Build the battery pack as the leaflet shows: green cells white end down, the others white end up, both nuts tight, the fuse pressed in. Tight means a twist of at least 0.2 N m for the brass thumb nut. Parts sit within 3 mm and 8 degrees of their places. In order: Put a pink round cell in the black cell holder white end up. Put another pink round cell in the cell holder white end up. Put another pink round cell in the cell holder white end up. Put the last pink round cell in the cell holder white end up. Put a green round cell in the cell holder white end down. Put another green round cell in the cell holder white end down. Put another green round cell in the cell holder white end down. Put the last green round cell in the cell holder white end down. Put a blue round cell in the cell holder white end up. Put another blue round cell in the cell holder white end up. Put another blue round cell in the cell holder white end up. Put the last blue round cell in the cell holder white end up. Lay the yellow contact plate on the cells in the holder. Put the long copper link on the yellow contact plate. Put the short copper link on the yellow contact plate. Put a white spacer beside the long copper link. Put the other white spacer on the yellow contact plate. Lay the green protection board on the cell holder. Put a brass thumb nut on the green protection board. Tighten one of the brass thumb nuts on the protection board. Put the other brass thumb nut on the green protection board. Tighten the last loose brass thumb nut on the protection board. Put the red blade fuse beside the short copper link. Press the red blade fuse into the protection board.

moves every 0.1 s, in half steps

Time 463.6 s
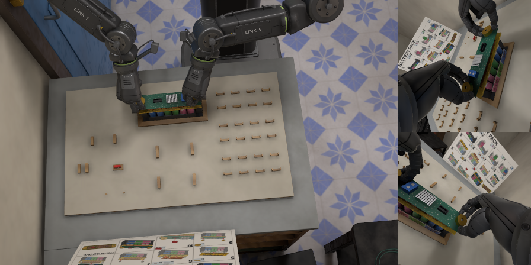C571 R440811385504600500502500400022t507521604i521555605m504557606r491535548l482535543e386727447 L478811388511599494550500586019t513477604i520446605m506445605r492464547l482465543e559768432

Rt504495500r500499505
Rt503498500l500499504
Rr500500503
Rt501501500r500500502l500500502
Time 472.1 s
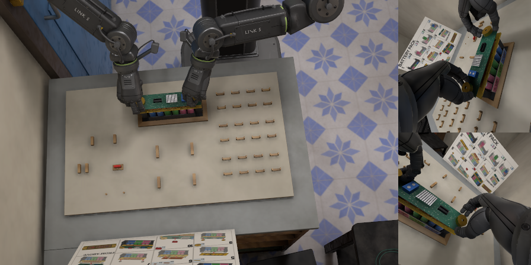C571 R440811385503600500506500400033t512517604i520562606m506562605r491534556l482533550e386727447 L478811388511599494550500586019t512477604i520446605m505446605r492464547l482465543e559767432

R504496503495414517500
R505498505493412517500
R503498505493430513500
R502498502495458507500
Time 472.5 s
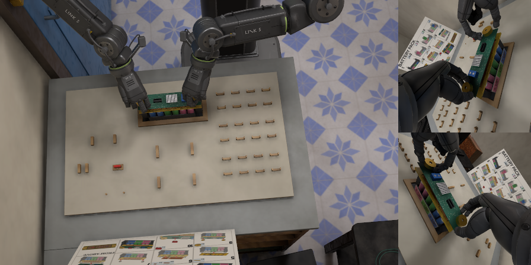C571 R440811385495600497547500412033t512517604i520562606m506562605r491534556l482533550e385724447 L478811388511599494550500586019t512477604i520446605m505446605r492464547l482465543e559767432

R502498502
hold
hold
hold
Rt500503500i500495500m500496500
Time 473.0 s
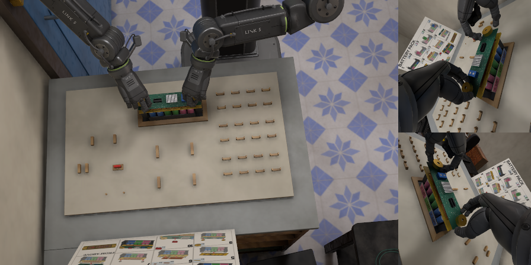C571 R440811385493600495558499419033t512517604i520562606m506562605r491534556l482533550e385723447 L478811388511599494550500586019t512477604i520446605m505446605r492464547l482465543e559767432

Rt500505500i500494500m500495500
Ri500494500m500495500
Rt500504500i500493500m500495500
Rt500504500i500493500m500495500
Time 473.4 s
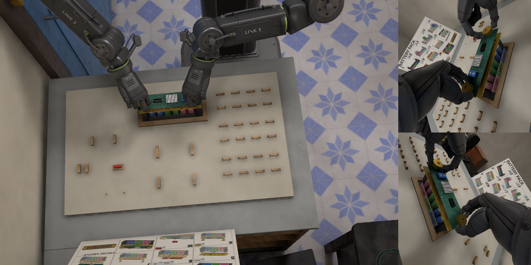C571 R440811385493600495558499418022t512521604i520556606m506557605r491534556l482533550e385723447 L478811388511599494550500586019t512477604i520446605m505446605r492464547l482465543e559767432

Rt500504500i500495500m500495500
Rt501502499m500498499
Rt501508498i499495498m499497498r500500498l500500499
Rt501513496i499493497m499495497l500500498
Ri498492497m499494498r500500497
Rt501513497i498491498m500493498l501500498
Ri498491498r500500498l501500498
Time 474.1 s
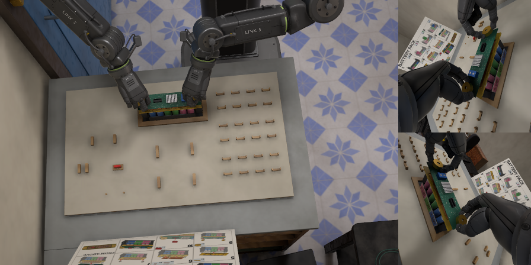C571 R440811385493600495558500418018t513523604i520553606m505555605r491534553l482533548e385723447 L478811388511599494550500586019t512477604i520446605m505446605r492464547l482465543e559767432

Rr500500498
Ri499491497r500500498l500500498
hold
Rr500500498l500500498
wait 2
Rr500501498l500501499 Lt501485496i498507498m501506498
hold
L502498502500506500500
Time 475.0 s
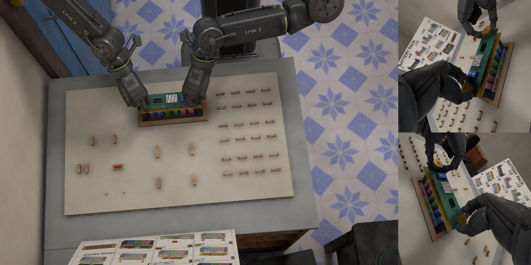C571 R440811385493600495558499418018t513523604i520553606m505554605r492534549l482534544e385723447 L478811388511599494550500586019t512477604i520446605m505445605r492464547l482465543e559767432

L502498502498512498500
L501498504496524497500
L501498504496534497500
L501498504496544497500
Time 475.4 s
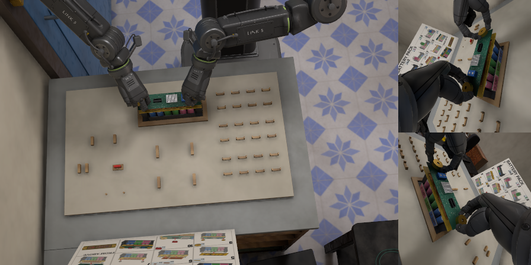C571 R440811385493600495558499418018t513523604i520553606m505554605r492534548l482534544e385723447 L478811388511599492560500580019t513477604i519446605m506445605r492464547l482465543e561767431

L501498504497550495500
L501498504495554495500
L501498504494554497500t497485496
L502498502502488502500
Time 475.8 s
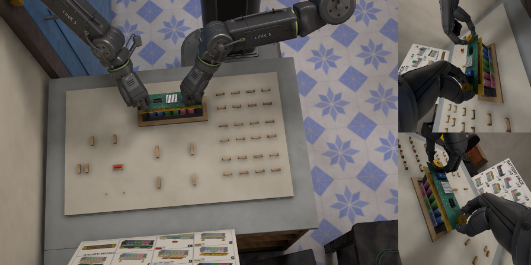C571 R440811385493600495558499418018t513523604i520553606m505554605r492534548l482534544e385723447 L478811388511598486580500560018t515476604i519447605m506445605r492464547l482465543e565763427

hold
Lt495486495m499507497
L502498500500488500500
hold
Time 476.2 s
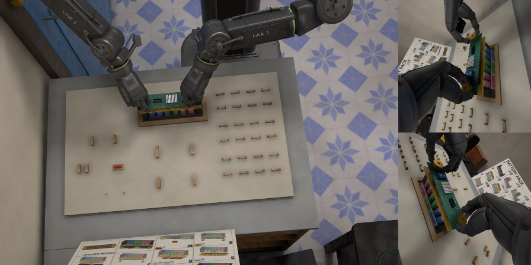C571 R440811385494600495558499418018t513523604i520553606m505555606r492534548l482534544e385723447 L478811388511599489572500569018t512477604i519447605m506445605r492464547l482465543e563765429

Lt499491498i500503499m500505498
Lt500498500i500501500m500501500
Lt501501500i500499500m500499500
Lt500501500i500498500m500498500
Lt500501500i500497500m500498500
Lt500502500i500497500m500497500
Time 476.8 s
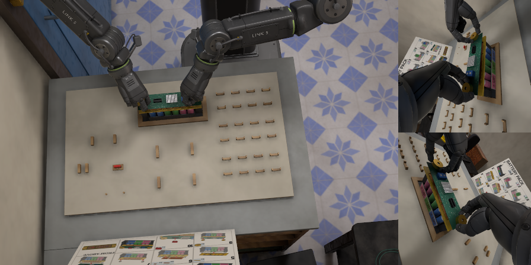C571 R440811385493600495558499418018t513523604i520553606m505554606r492534548l482534544e385723447 L478811388511599489572500570022t513479605i519445605m506443606r492464547l482465543e563765429

Lt500506500i500493500m500495500r500500501l500500501
Lt500505500r500503503l501502503
Rt500513496r500501499l500501499 Lt500503500r500502505l500502504
L502500502i501496501r500501503l500501502
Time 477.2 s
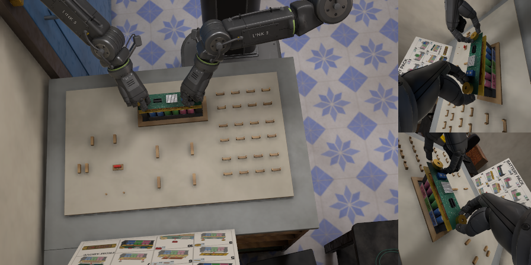C571 R440811385493600495558500418018t513523604i520553606m505554606r492534548l482535543e385723447 L478811388511599489572500570032t513484605i519441605m506438606r492466550l482467546e563765429

L502500502500498500500i501496501r500500502l500500501
L502500502500494500500i501495501r500500502l500500501
L502500502502488502500
Rr500501500 L500500500503478505500i501495500l500500501
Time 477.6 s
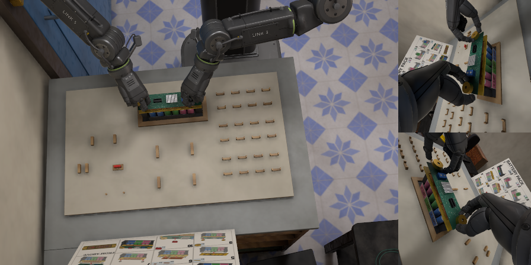C571 R440811385493600495558499418018t512523604i520553606m505555606r492535547l482535543e385723447 L479811388511599489569500572032t513484605i520440605m506438606r492466553l482467547e563766430

L500498500505468505500r500500502l501500501
L500498500505456507500i501495500r500500502l501500503e475512514
L500498500505456507500l500500501
L502500500503468507500i501500500l500500502
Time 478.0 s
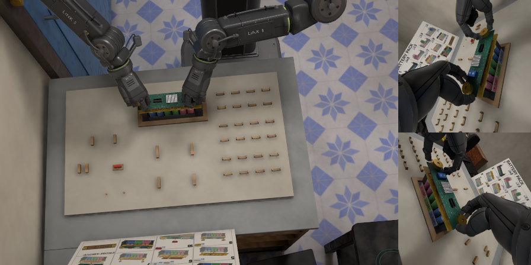C571 R440811385494600495558499418018t512523604i520553606m505555606r492536547l482535543e385723447 L478811387509599495553500585035t513484605i520435605m506438606r492466555l482467549e560768432

Li500503500
Li499503500
L502498502500498500500
hold
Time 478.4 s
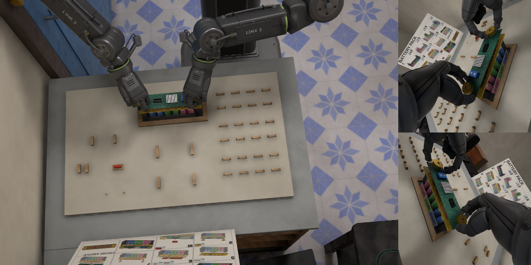C571 R440811385493600495558499418018t512523604i520553606m505554606r492536547l482535543e385723447 L478811387508600496546500589033t513484605i520437605m506438606r492466555l482467550e559768433

hold
Lt500498500i500502500m500502500
Lt500495500i500505500m500506500
Li500505500
Lt500495500i500505500m500506500
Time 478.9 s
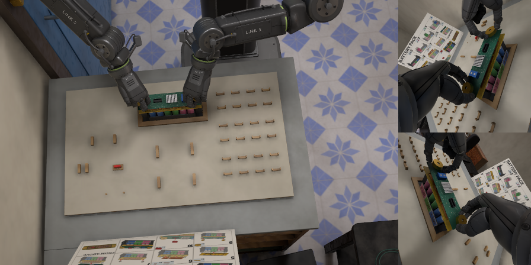C571 R440811385493600495558499418018t512523604i520553606m505554606r492536547l482535543e385723447 L478811387508600496546500589027t513481605i520441605m506441606r492466555l482467550e559768433

Lt500495500i500505500m500506500
Lt499500500i500505500m500506500
Li500505500m500501500
Lt500497499i500501499m499503498
Lt501489498i500503499m499505498l500500499
